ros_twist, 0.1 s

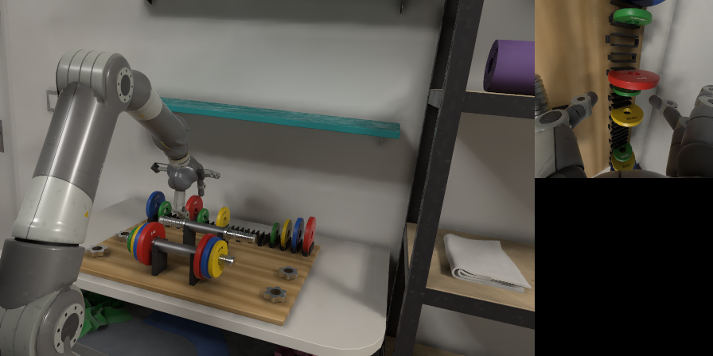R 740 149 119, 51 3 -86, 86 6 51, 89, tips 0 -57 176, 30 123 158, 0 55 178, -30 125 157. Base. Camera -299 -486 522, 91 34 -24, 37 -92 9

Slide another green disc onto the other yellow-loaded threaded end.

twist: {linear: {x: 0.080, y: -0.023, z: -0.087}, angular: {x: 0.00, y: 0.00, z: 0.00}}
gripper: {position: 0.089}
thumb: {thumb_x: 0.000, thumb_y: 0.000, thumb_z: 0.000}
index: {index_x: 0.000, index_y: 0.000, index_z: 0.000}
middle: {middle_x: 0.000, middle_y: 0.000, middle_z: 0.000}
ring: {ring_x: 0.000, ring_y: 0.000, ring_z: 0.000}
cmd_vel: {linear: {x: 0.000, y: 0.000}, angular: {z: 0.00}}
